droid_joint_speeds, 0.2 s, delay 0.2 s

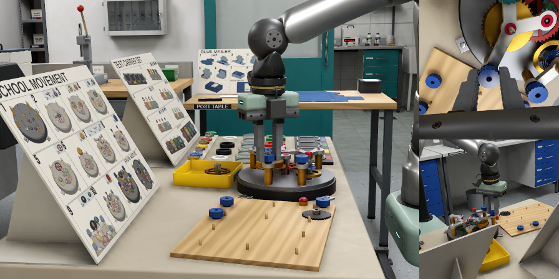R joints -78 22 -54 100 20 67 83, 428 277 90, 0 0 -100, -90 -44 0, 24. Torso joints 384. Base. Camera 410 1383 337, 12 -97 -19, -99 -12 -2

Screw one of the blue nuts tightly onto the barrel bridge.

[-0.29, 0.26, -0.51, 0.00, 0.34, 0.12, 1.78, 1.00, 0.000, 0.000, 0.000, 0.00]
